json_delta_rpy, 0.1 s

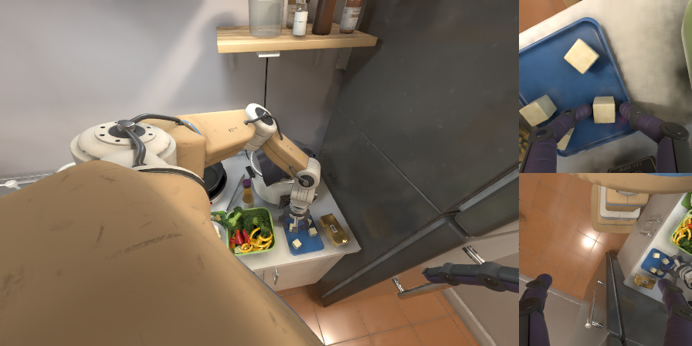R 260 -84 473, 0 0 -100, 0 100 0, 126, tips 0 -74 146, 0 74 147. L 362 257 26, -1 -1 -100, -68 73 0, 33, tips 0 25 146, 0 -24 146. Base. Head 54 47. Camera 62 66 704, 39 55 -73, 81 -58 0

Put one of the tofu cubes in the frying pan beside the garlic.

{}
